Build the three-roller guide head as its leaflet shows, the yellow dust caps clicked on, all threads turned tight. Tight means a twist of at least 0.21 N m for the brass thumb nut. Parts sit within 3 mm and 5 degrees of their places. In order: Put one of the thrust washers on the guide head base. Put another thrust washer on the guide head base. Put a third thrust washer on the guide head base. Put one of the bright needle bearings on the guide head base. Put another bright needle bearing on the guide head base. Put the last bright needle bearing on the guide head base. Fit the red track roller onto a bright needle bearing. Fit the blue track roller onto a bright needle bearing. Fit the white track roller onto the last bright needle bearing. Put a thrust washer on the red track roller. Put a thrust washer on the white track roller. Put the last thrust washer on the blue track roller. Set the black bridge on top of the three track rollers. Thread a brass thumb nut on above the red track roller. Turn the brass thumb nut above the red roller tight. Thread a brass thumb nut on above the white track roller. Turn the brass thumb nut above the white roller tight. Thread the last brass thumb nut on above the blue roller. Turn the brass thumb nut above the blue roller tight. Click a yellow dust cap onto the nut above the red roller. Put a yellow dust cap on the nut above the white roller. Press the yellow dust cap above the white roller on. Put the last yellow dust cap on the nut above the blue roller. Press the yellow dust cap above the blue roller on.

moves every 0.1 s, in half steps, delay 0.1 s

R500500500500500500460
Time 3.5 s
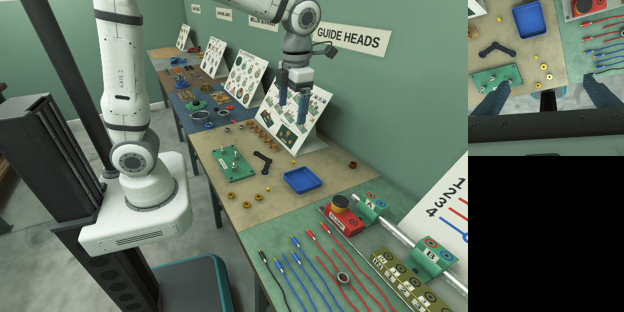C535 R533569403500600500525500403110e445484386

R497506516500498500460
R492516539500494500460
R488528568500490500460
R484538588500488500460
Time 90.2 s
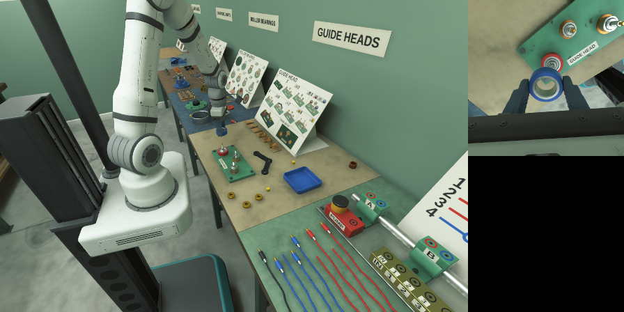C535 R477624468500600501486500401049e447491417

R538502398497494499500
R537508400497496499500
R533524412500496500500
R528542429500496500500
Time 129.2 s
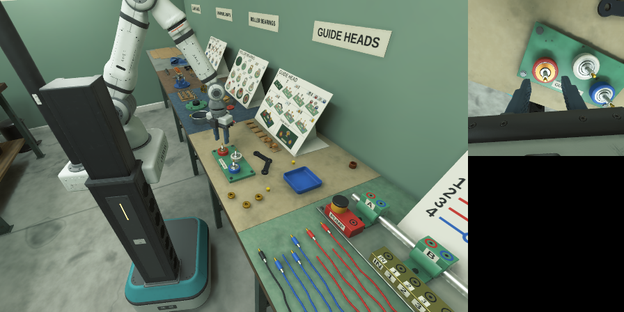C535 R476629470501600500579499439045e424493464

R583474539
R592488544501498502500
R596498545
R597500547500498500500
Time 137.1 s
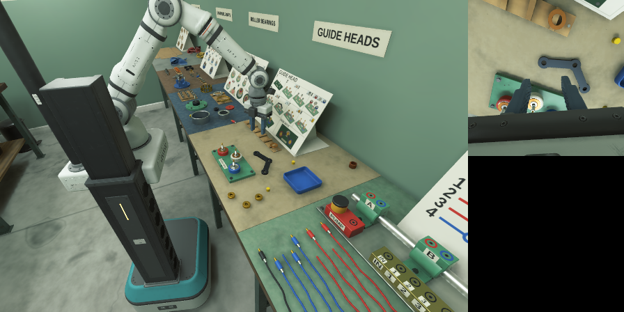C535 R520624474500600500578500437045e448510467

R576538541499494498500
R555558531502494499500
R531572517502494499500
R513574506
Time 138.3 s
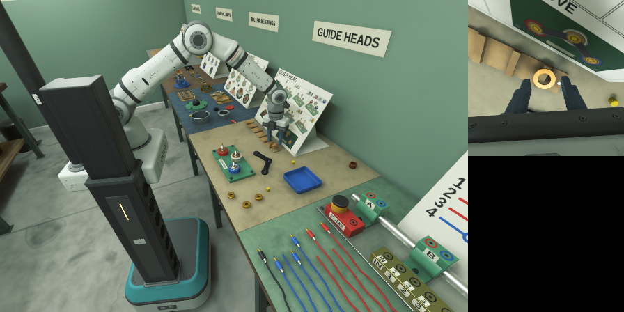C535 R535647483500600499582499443045e463530472

R496520501
R498516501
R498510501
hold
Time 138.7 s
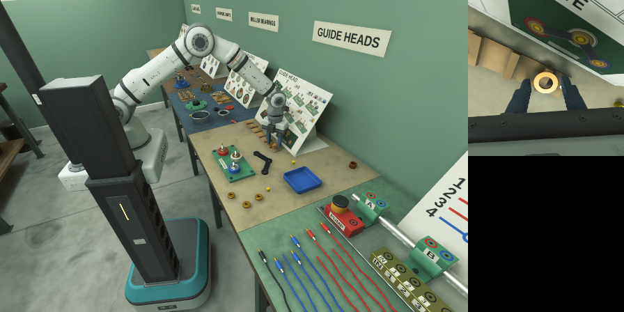C535 R534651483500600499582499443045e464532472

R500500500
R500498500500500500480
hold
hold
R500500500
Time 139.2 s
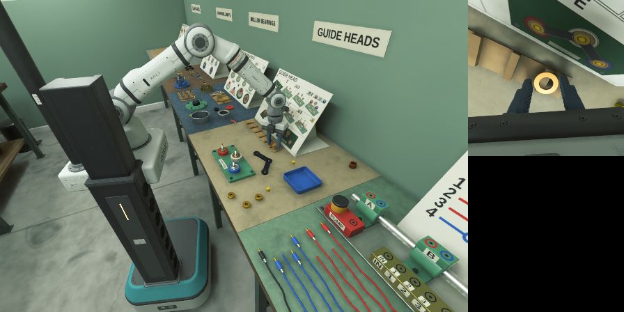C535 R534651483500600499582499443036e464531472

hold
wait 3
R500476500
R500452500
R500428500500504500500
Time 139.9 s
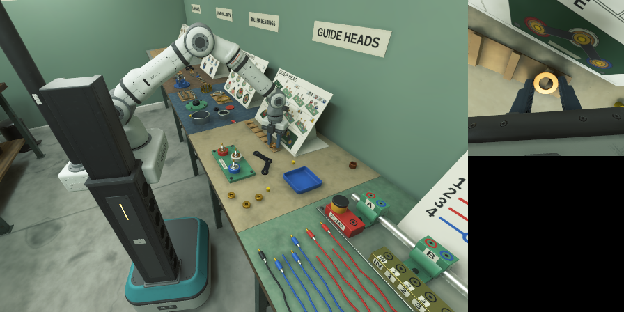C535 R534647483501600499582499443036e462529472

R497418497500508500500
R487416488500510500500
R472424474500510500500
R452444453500510500500
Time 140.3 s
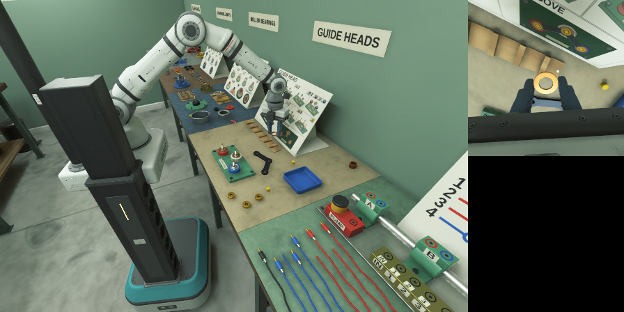C535 R532630481501600500579499438036e454518469

R436464438501510502500
R427482430501512502500
R426494428500512500500
R424500429500512500500
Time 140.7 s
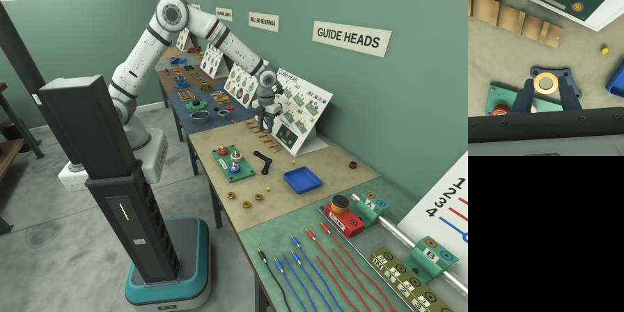C535 R519624468501600500573500432036e444506462

R424500429499512503500
R424500429499512503500
R426500428500510500500
R427506430500510500500
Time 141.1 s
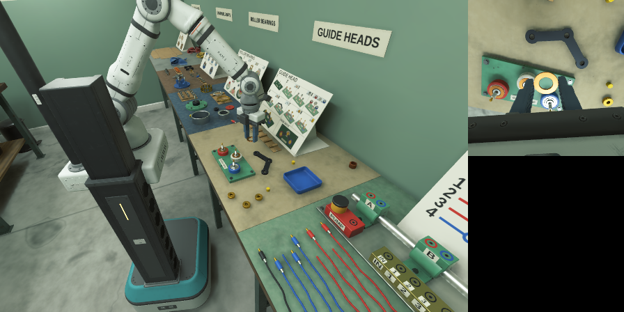C535 R503624452500600500567500426036e435499455

R428514434500512500500
R444534448498510501500
R462552464498510501500
R483562483501508502500
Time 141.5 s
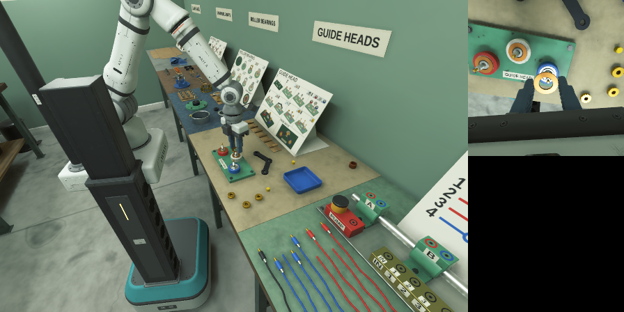C535 R489629439501600500561499421036e432498449

R496558495500506500500
R500548500
R501536502500502500500
R501520502
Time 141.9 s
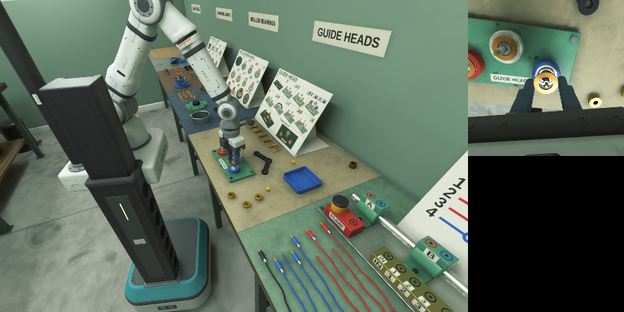C535 R488641438500600500558500419036e440504447

hold
R500500500
hold
hold
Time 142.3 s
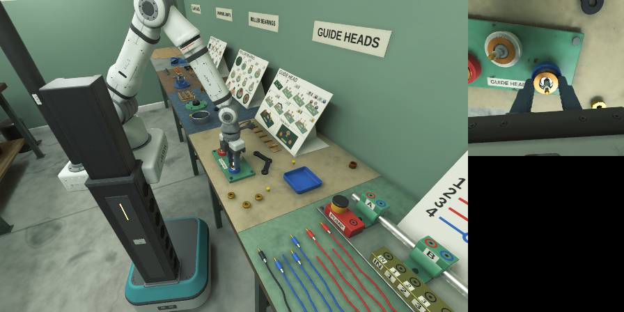C535 R488643438500600500558500418036e440504447

R500506500
R500510500
R502510499
R502508499
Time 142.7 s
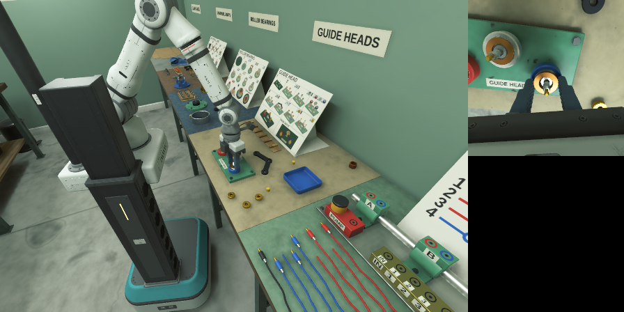C535 R488644438500600500558500418036e442505446

hold
hold
R500500500500500500510
R500500500500500500509
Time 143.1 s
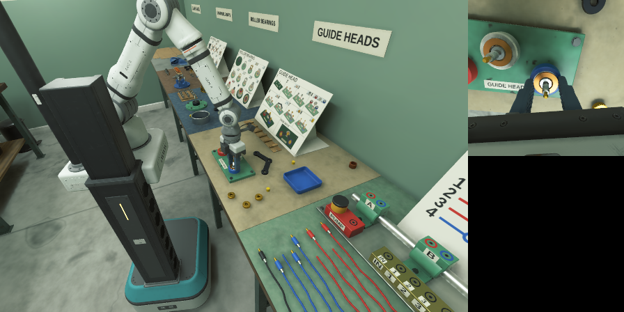C535 R489645438500600500558500418036e442506446

hold
hold
R500496500
R500476500
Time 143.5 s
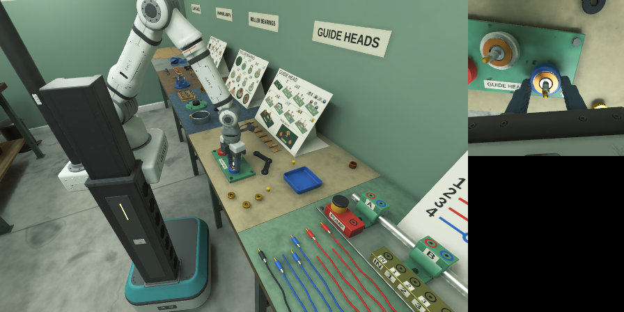C535 R489645438500600500558500418045e442506446

R500452500500498500489
R501428502500490500500
R508418504500480500500
R536430513500474500500
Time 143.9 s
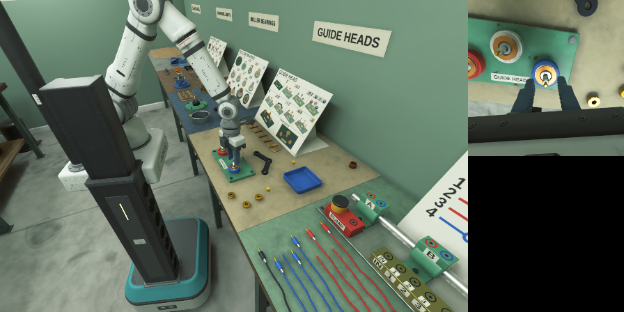C535 R489633438500600500562500421034e433499448

R567452521500472500500
R590476528498470501500
R600492531500468500500
R600508533500468500500
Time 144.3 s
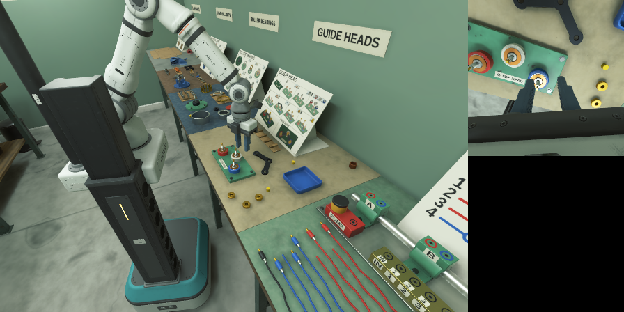C535 R504624443500600499577499436034e438502452

R595524530500468500500
R576546524500470500500
R552562516500474500500
R526574508499476498500
